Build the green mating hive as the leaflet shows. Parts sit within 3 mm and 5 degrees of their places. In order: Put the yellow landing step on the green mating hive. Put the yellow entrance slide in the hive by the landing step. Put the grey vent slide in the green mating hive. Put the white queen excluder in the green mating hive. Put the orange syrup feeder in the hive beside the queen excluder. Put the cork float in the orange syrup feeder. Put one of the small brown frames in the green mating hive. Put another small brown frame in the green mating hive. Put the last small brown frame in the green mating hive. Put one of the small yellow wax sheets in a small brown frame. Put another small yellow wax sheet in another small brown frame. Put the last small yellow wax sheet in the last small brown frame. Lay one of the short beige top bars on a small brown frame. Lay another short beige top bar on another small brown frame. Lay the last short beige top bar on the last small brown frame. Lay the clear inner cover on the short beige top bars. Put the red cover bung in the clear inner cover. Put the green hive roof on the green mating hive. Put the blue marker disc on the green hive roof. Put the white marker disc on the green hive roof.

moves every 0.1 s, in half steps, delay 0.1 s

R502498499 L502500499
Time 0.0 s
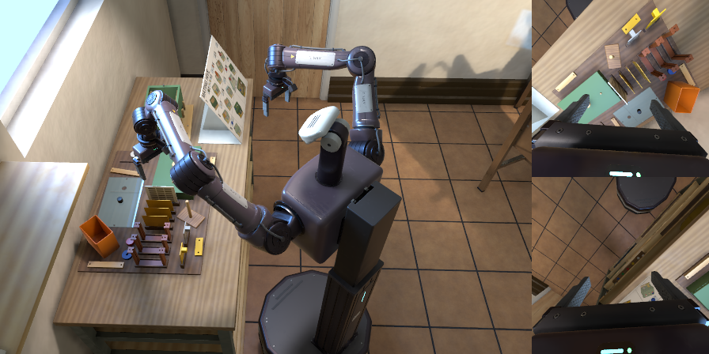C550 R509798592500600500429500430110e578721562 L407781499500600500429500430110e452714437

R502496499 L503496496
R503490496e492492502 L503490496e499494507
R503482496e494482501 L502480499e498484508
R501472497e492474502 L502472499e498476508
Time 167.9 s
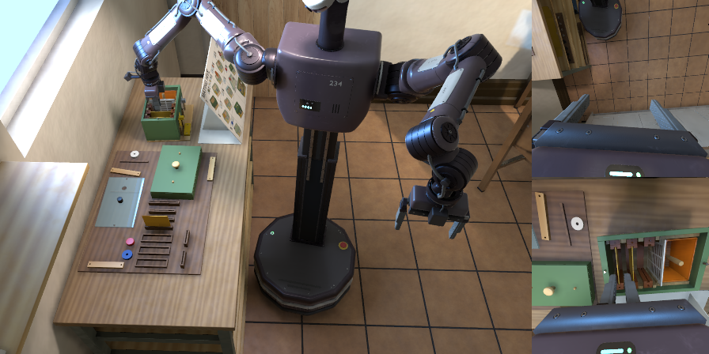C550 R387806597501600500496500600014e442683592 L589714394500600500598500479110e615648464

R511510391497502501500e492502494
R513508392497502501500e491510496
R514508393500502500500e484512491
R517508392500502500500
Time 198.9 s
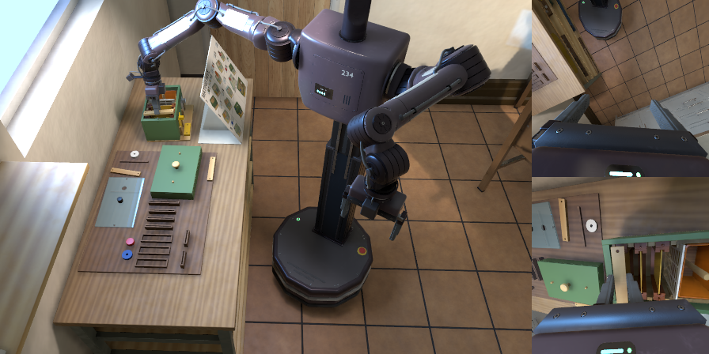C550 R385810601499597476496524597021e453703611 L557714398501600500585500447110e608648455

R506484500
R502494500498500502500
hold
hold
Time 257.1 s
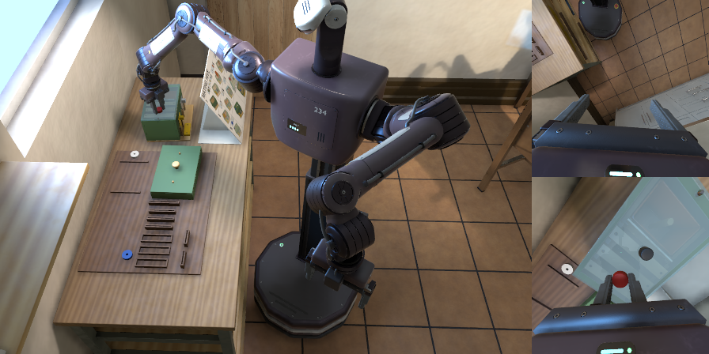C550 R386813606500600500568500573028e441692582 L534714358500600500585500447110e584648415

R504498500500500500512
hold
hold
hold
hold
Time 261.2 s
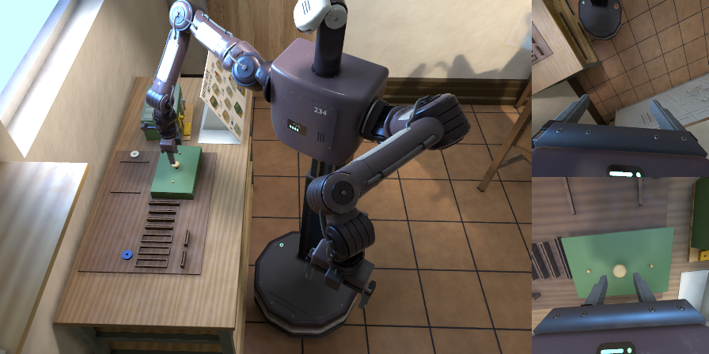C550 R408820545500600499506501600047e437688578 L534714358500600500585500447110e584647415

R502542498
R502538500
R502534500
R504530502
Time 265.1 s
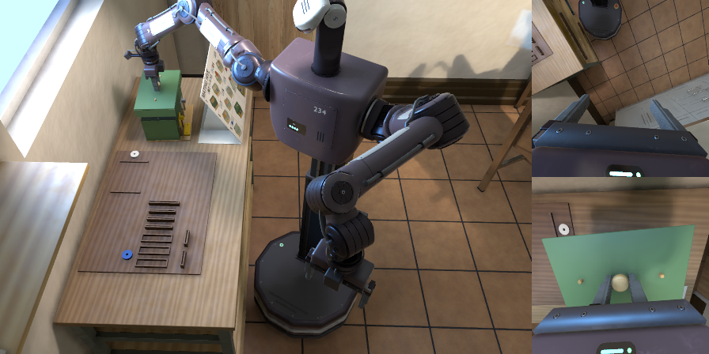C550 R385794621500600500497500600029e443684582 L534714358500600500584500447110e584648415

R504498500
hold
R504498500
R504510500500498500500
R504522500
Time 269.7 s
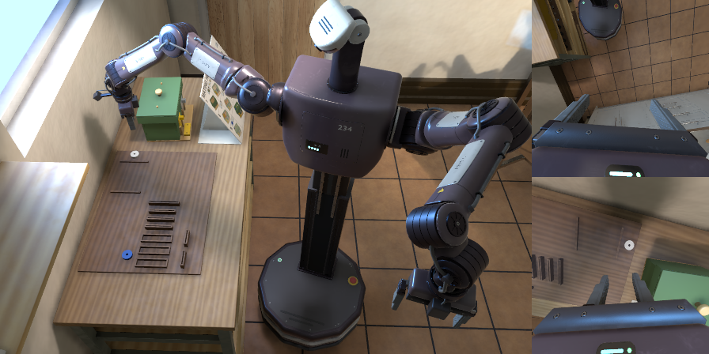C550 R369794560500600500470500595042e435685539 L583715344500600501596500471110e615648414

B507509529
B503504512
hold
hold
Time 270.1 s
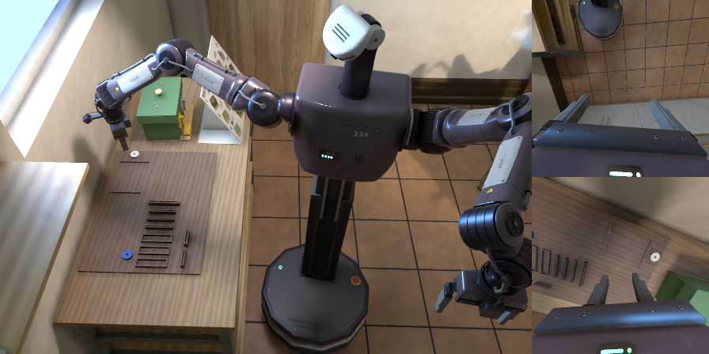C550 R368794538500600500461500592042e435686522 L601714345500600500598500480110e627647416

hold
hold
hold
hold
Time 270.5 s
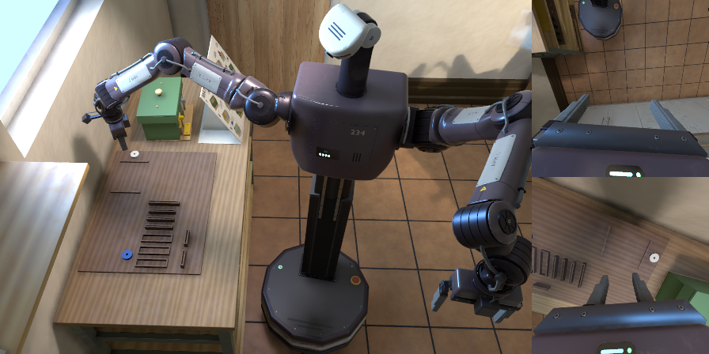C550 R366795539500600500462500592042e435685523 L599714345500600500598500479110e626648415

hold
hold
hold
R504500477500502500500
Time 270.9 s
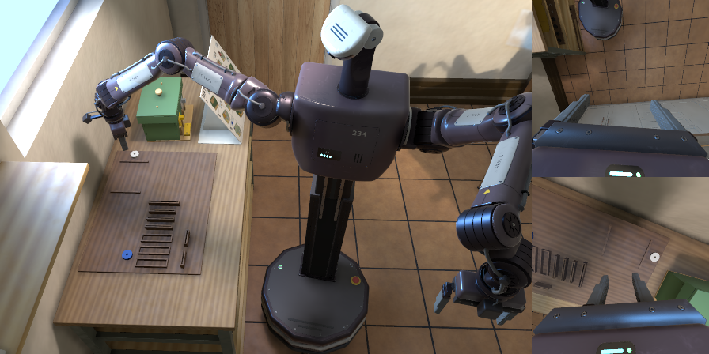C550 R367794539500600500462500592042e435685523 L599714345500600500598500480110e626648415

R507502450500504500500 L504500502
R511516426500508500500
R511532411500512500503
R513542403500512500500
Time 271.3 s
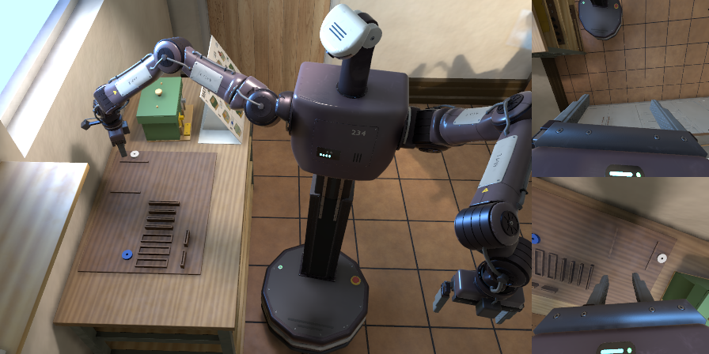C550 R368797527500600500466500594042e434685521 L599714345500600500598500480110e626648415

R510548404500512500500
R510550404500512500500
R512548405500512500500
R513548403499512502500
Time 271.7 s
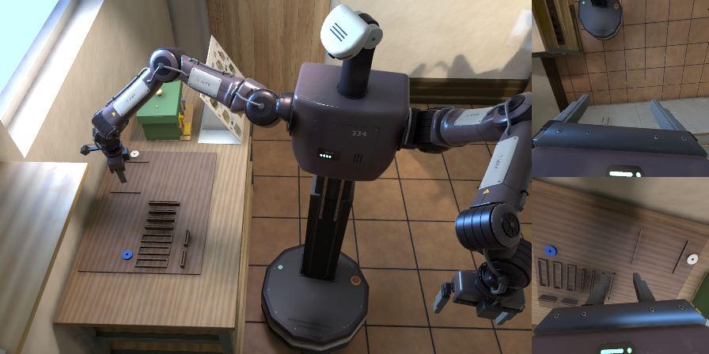C550 R370807508500600500474500596045e431690517 L599714344500600500598500480110e626648415

R513548403499512502500
R511546402500512500500
R510546404500512500503
R510548404500510500500
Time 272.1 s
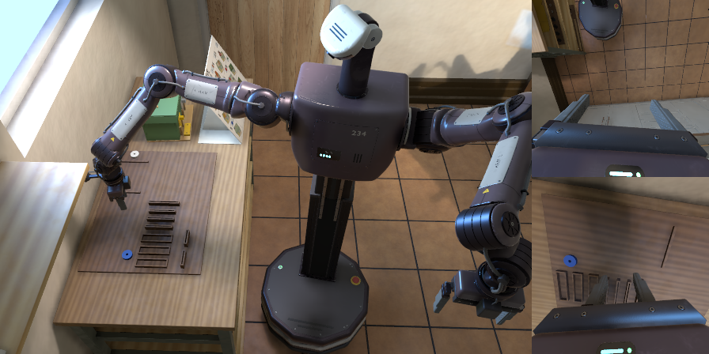C550 R372818486500600500483500599045e426698508 L599714344500600500598500480110e626648415

R512548405500510500500
R511546411499510502500
R510540419499510502500
R509530436500508500500
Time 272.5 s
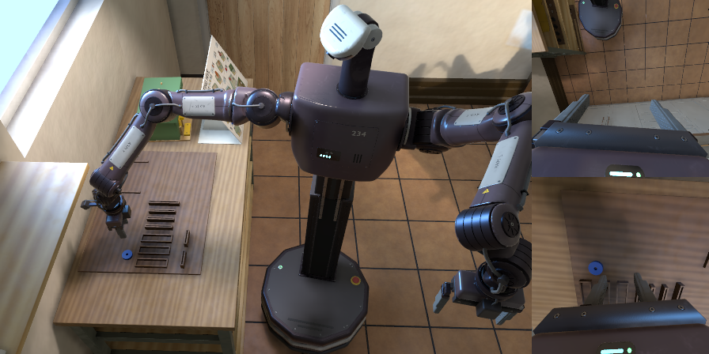C550 R374830463500600500492500600048e424712492 L599714344500600500598500480110e626648416

R507522450500506500500
R506514468499504502500e503518464
R505508480
R501502492
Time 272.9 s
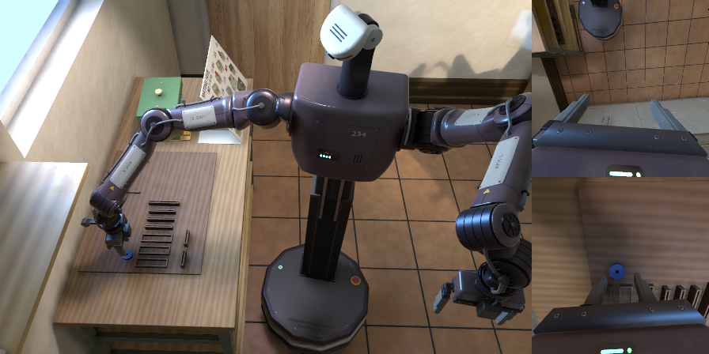C550 R375835453500600500496500600048e424716484 L599714344500600500598500480110e626647416

R504500500
hold
hold
R503518503500502500500
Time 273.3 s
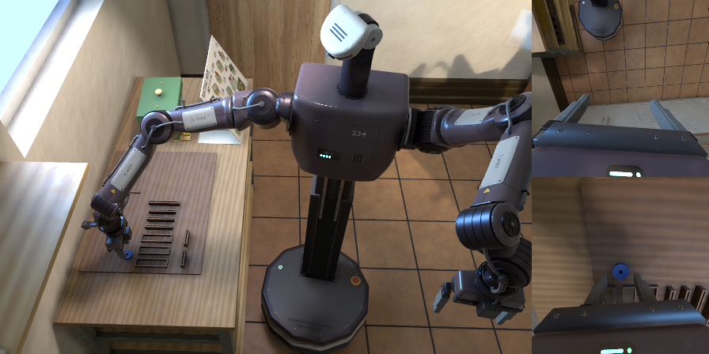C550 R375835452500600500496500600048e424716484 L599714345500600500598500480110e626647416

R503540503
R504544502
R504534502
R504518502
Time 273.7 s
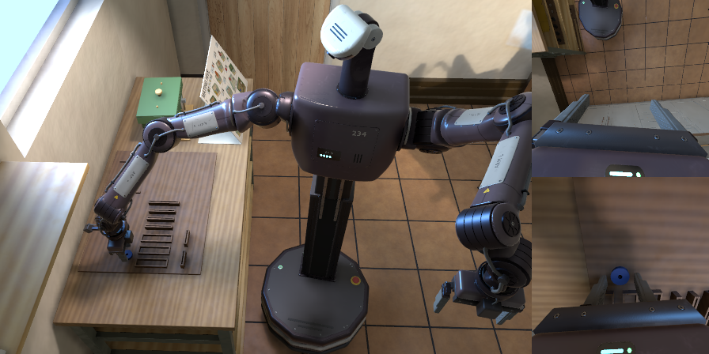C550 R375843452500600500497500600048e426723479 L599714344500600500598500480110e626647416

hold
hold
R503496503500500500481
hold
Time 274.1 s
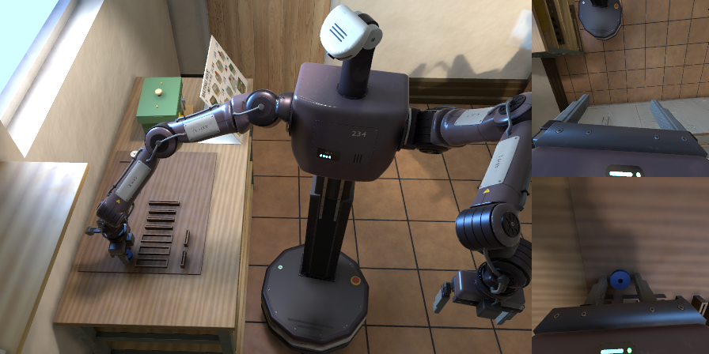C550 R375845452500600500497500600048e427724479 L599714344500600500598500480110e626647416

hold
hold
hold
hold
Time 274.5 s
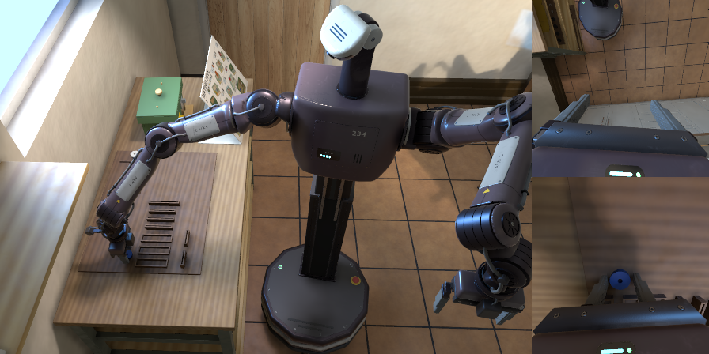C550 R375845452500600500497500600038e427724478 L599714344500600500598500480110e626647416

hold
hold
R503474503500500500494
R504446506
R503424523
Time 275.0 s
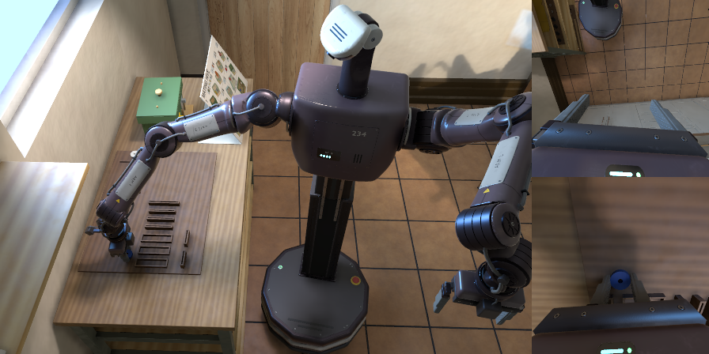C550 R375841452500600500497500600035e425719482 L599714344500600500598500480110e626647416

R505412542
R505406557
R505406563
R506408566
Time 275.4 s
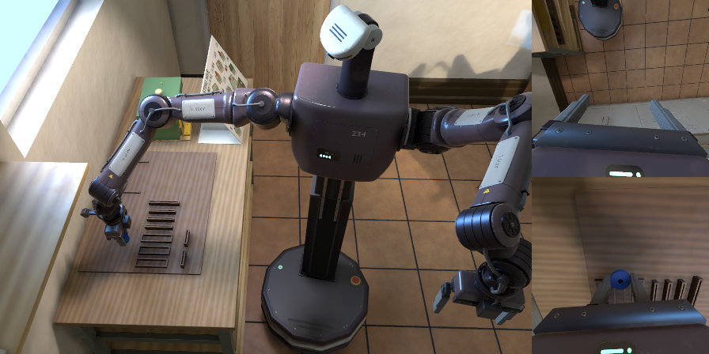C550 R375822462500600500497500600035e424704499 L599714345500600500598500480110e626647416

R505412563
R504418559e520466564
R504424554
R506438546
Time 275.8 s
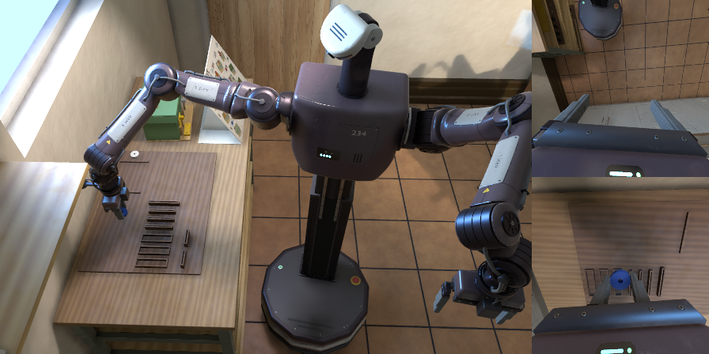C550 R376806473500600500497500600035e428697512 L599714345500600500598500480110e626647416

R503450537
R503466523
R502480514
R503490508
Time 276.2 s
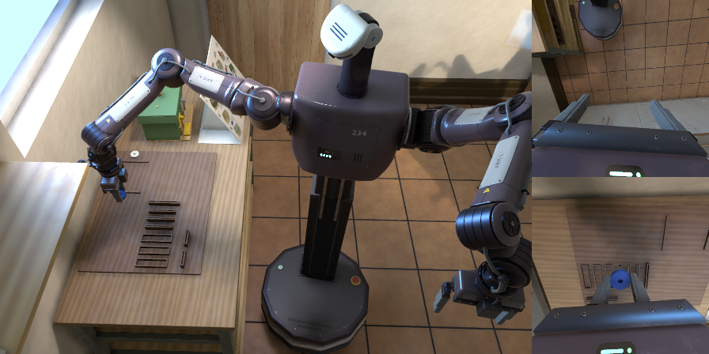C550 R376795481500600500497500600035e431692519 L599714345500600500598500480110e626647415

hold
hold
hold
B497498498
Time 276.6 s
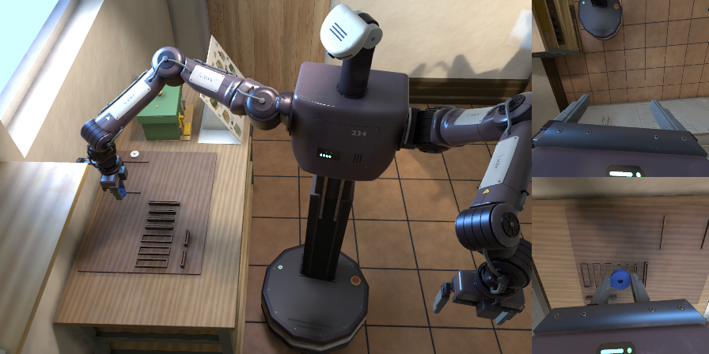C550 R376794482501600500497500600035e432692520 L599714344500600500598500480110e626647415

B488494493
B475488486
B463483479
B454478474
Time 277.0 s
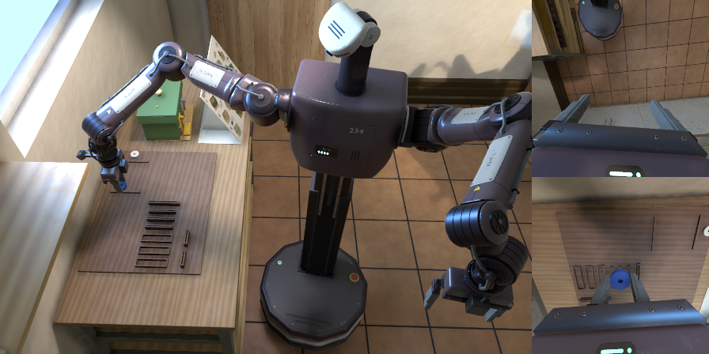C550 R374794498500600501500499600035e431692535 L592715351500600501597500476110e622647424

B447475470
B445474468
B447476469
B452478473
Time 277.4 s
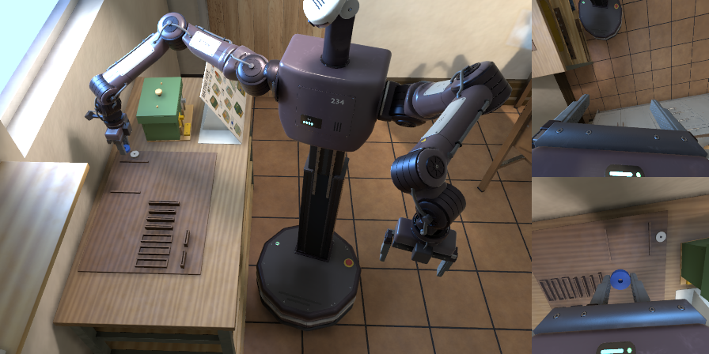C550 R369794539501600500509500600035e429692563 L574713375500600500595500468110e612647438

B460481477
B471486483
B484492490
hold
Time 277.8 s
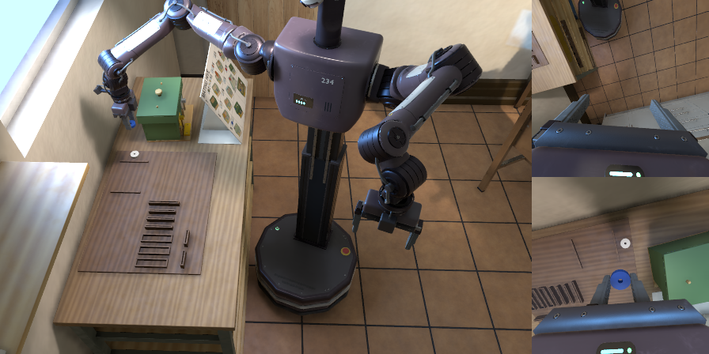C550 R369794567500600500515500599035e430692591 L563714391500600500592500462110e602648453

hold
hold
hold
hold
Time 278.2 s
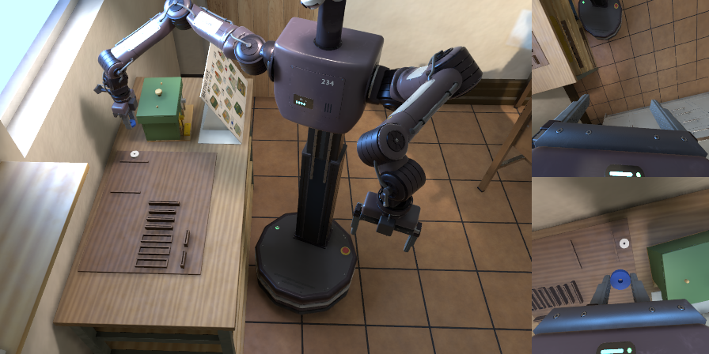C550 R369794565500600501515499599035e430692593 L563715388500600501592500462110e602648454

hold
hold
hold
hold
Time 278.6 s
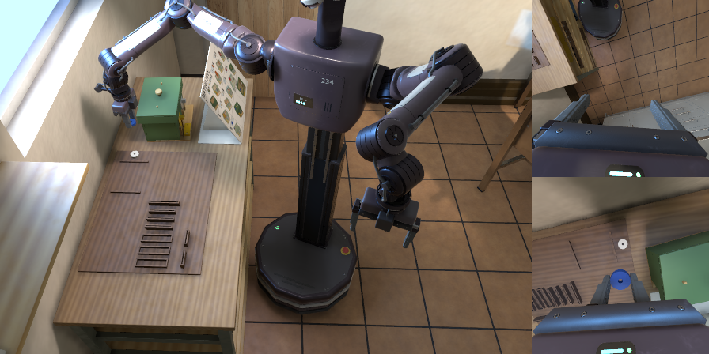C550 R368794567500600500515500599035e430692593 L562714391500600500592500462110e602647455

hold
R512496517500498500500
R523494542500496500500 L503498505
R531498567500492500500
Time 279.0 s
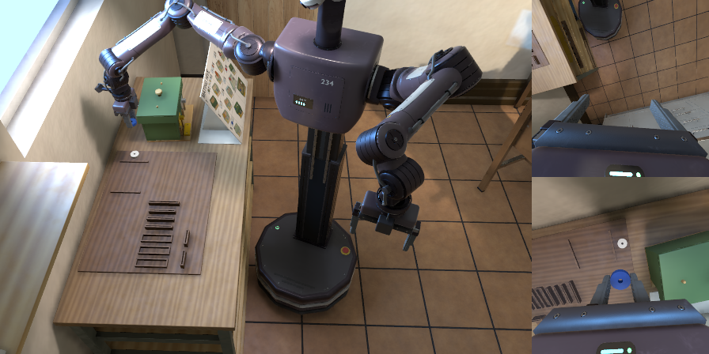C550 R369794569501600500514499599035e431691594 L562715389500600500592500462110e602648454

R539504579500488500500
R544508584498486500500
R544508582500486500500e536488531
R540508575500488500500
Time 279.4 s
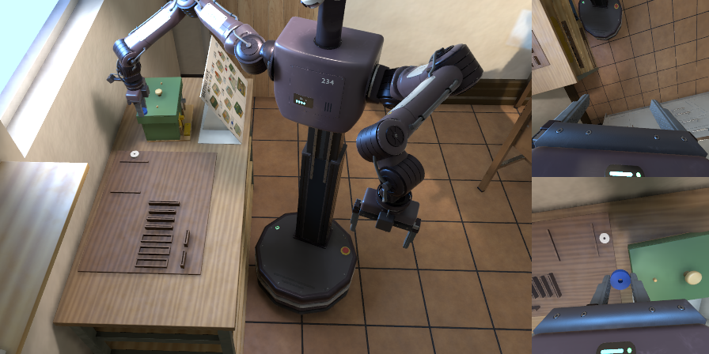C550 R379795588501600500504500600035e441686603 L562714390500600500592500462110e602647455

R536508566500490500500
R528506554500492500500 L504500501
R523504542500494500500
R515502530
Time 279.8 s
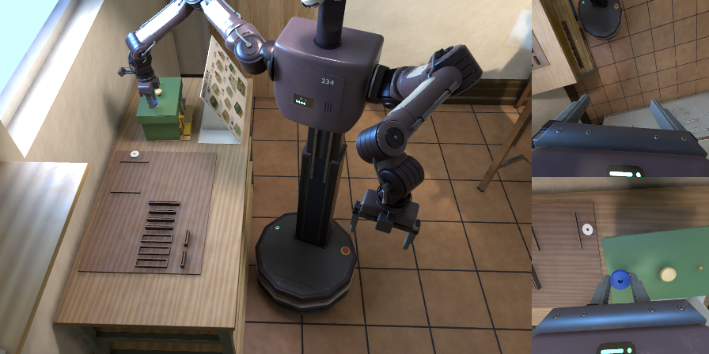C550 R384797599501600500498500600035e445684606 L562714390500600500592500462110e602647454

R512500519500498500500
R506500508
hold
R502498500
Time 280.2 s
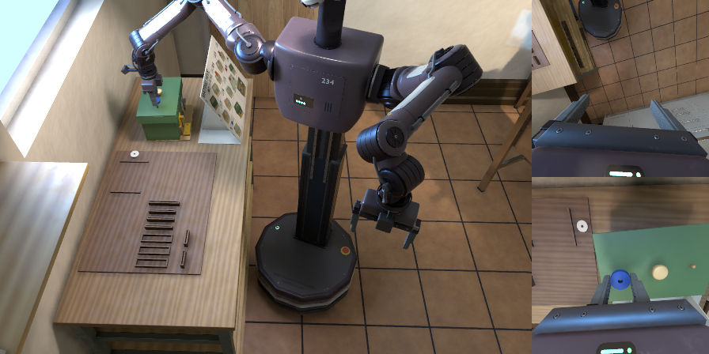C550 R386798602501600500496500600035e446683607 L562714390500600500592500462110e602647454

hold
R501500502
R501512502
R502524500
R502524500
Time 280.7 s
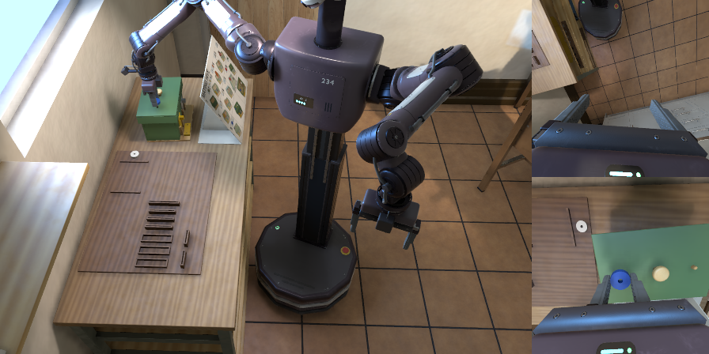C550 R386800603501600500497500600035e446684606 L562714390500600500592500462110e602647454

R502520500
R504518501
R504516501
R503510503
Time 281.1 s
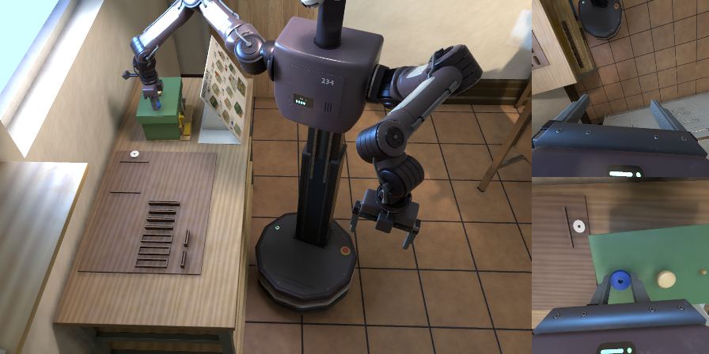C550 R385804602501600500497500600033e444686606 L563714390500600500592500462110e602647454

R503508503
hold
hold
R503506503
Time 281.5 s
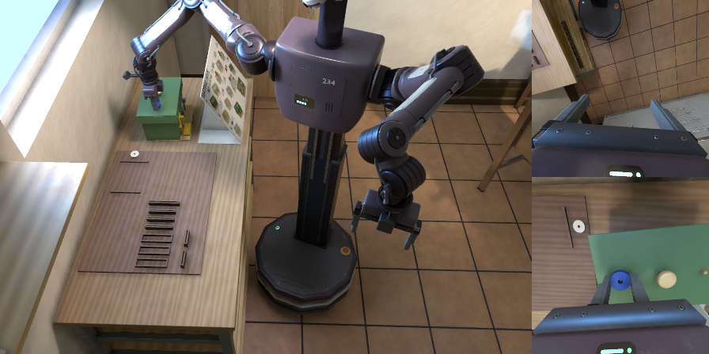C550 R385804602500600500497500600033e443686605 L563714390500600500592500462110e602647454

R503504503
hold
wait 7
R506504501
R504504501
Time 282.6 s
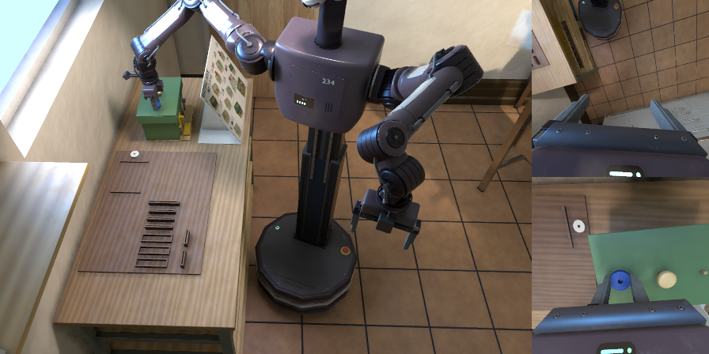C550 R385804602501600500497500600033e444686605 L562714390500600500592500462110e602647454

hold
R502504500
hold
R501504502
R499504504
R501504504
R503504505
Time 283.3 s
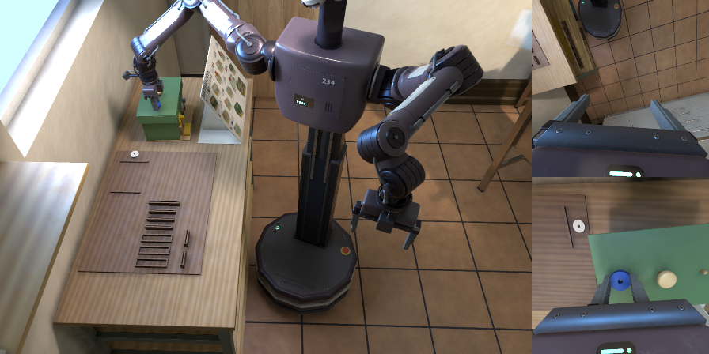C550 R385804602501600500497500600033e443686605 L563714390500600500592500462110e602647454

hold
R504504507
R505504505
R507504504
R509504504
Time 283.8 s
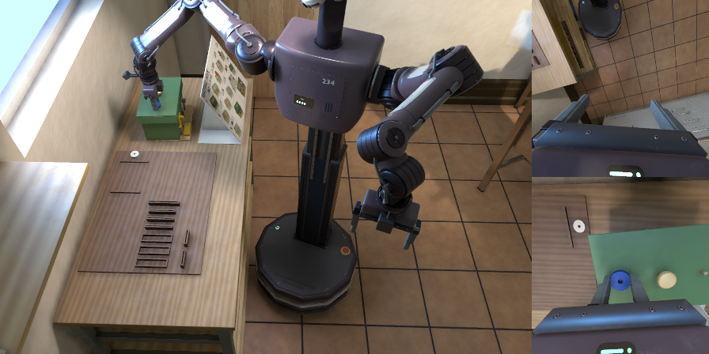C550 R385804602500600500497500600033e444686605 L563714390500600500592500462110e602647455

hold
R510504500
hold
R511502498
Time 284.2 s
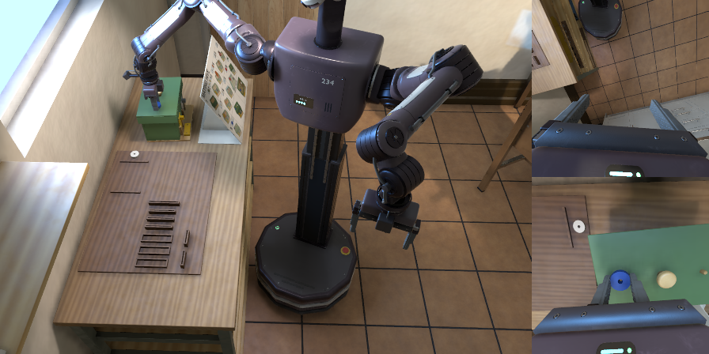C550 R386804602500600500497500600033e444686606 L562714390500600500592500462110e602647455

R509502498
R503504497
R501504496
R499504498
